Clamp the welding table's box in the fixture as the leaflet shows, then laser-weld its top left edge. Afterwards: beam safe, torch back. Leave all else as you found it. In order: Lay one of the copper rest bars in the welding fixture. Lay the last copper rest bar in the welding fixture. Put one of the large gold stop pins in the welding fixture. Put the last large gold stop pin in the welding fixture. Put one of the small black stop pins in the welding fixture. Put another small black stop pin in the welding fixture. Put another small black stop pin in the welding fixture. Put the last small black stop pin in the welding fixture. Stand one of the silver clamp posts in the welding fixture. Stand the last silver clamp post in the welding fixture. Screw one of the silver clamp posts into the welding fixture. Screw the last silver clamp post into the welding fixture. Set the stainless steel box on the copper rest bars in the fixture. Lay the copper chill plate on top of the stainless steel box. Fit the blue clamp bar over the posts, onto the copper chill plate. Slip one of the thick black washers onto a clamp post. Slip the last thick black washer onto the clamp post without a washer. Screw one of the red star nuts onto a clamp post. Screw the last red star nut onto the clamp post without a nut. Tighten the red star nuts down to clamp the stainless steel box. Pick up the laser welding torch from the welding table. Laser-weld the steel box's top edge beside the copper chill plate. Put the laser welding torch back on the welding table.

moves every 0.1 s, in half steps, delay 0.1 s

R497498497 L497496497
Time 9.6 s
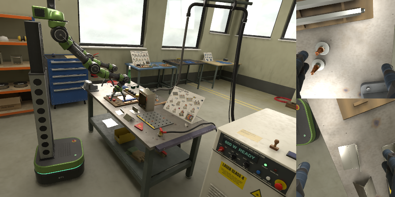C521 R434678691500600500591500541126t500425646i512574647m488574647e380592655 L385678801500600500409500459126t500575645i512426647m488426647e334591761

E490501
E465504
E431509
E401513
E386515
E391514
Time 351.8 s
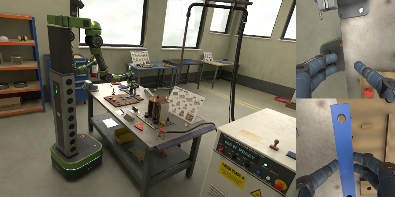C521 R472682742499600501439498579019t500482645i512519647m488519646e402623692 L359657799474596488587529541030t500524646i512477647m488477647e299628743

R572432396
R570432395498502499500
R570432395
R570430395498502499500
R570430395
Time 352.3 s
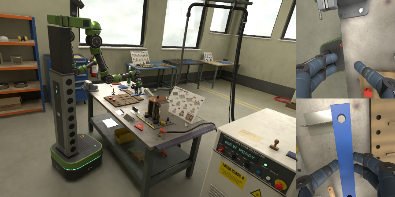C521 R488669720499600501441498581019t500482645i512519647m488519646e407623686 L359657799474596488587529541030t500524646i512477647m488477647e299628743

R570430395
R573432395
R573434395
R575434396
R575436396
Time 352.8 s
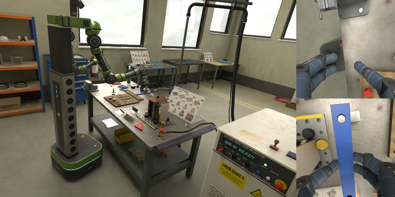C521 R504655698499600501441498581019t500482644i512519647m488519646e416620682 L359657799474596488587529541030t500524646i512477647m488477647e299628743

R576438394498500499500t500530484m500474488
R577442392
R577446392
R575452391
R574458389
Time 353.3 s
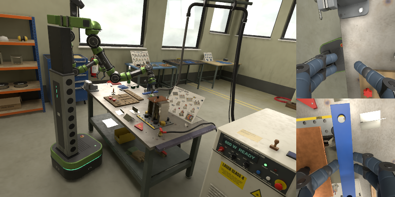C521 R521644676499600501441499581019t500482645i512519647m488519646e430613676 L359657798474596488587529541030t500524646i512477647m488477647e299628743

R563474400
R546498423
R527512453
R511512479
R503502492
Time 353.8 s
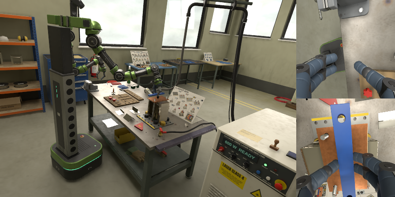C521 R532643659499600501441499581019t500482645i512519647m488519646e438607670 L359657798474596488587529541030t500524646i512477647m488477647e299628743

hold
R496496500498500499500
hold
hold
R515494495
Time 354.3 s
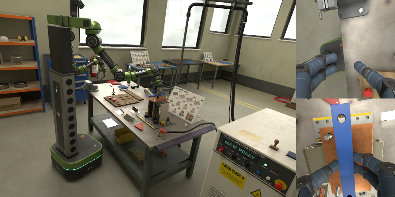C521 R532643658499600500441500581019t500482645i512519647m488519646e438607670 L359657799474596488587529541030t500524646i512477647m488477647e299628743

R533494492501498498500
R548494488
R548496488
R537498490
R521500492
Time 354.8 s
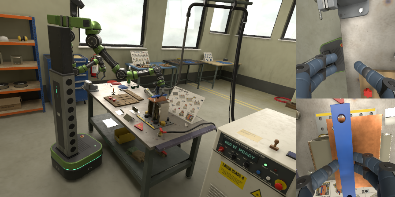C521 R540644656499600500440499580019t500482645i512519647m488519646e445601669 L359657798474596488587529541030t500524646i512477647m488477647e299628743

R508504495t500530485i500473487
R499506497
R497508501
R497508501
hold
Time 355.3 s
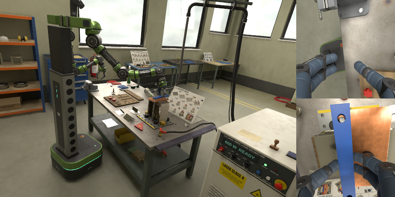C521 R543646656500600500440500580019t500482645i512519647m488519646e446600669 L359657799474596488587529541030t500524646i512477647m488477647e299628743

hold
hold
R496494500
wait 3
R496494500
R493494500
R493492500
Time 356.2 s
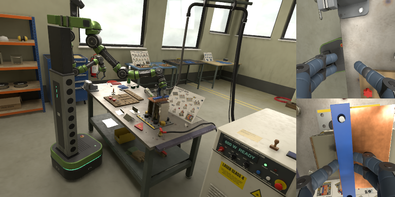C521 R542647656500600500440500580019t500482645i512519647m488519646e446600669 L359657798474596488587529541030t500524646i512477647m488477647e299628743

hold
hold
hold
R496502500502500501500
R496510500
R497512498505500503500
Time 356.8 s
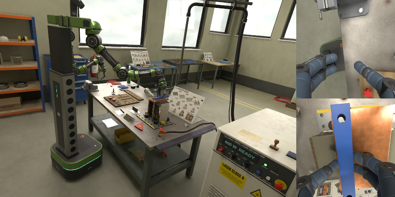C521 R542648656499600501440499580019t500482645i512519647m488519646e446601669 L359657799474596488587529541030t500524646i512477647m488477647e299628743

R497512498508500505500
R497508498512500507500
R497508498512500507500
R497508498511500509500t500529486i500473486m500474487
R497508498509500508500
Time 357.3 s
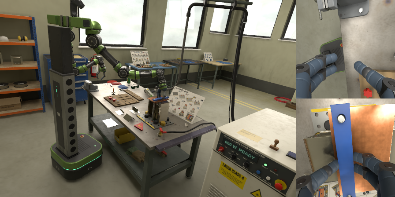C521 R542650656495600508441490580019t500482645i512518646m488518646e448598667 L359657798474596488587529541030t500524646i512477647m488477647e299628743

hold
R497504498503498502500
hold
hold
hold
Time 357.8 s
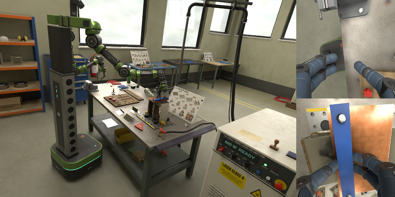C521 R543651656492599511441486579019t500481645i512518646m488518646e450596666 L359657799474596488587529541030t500524646i512477647m488477647e299628743

R496504500t500524490i500480492m500481492
Rt500508498i500493498m500493498
Rt500499500i500501500m500501500
Rt500498500i500502500m500502500
Rt500496500i500502499m500503499
R493504500t500497500i500503500m500503500
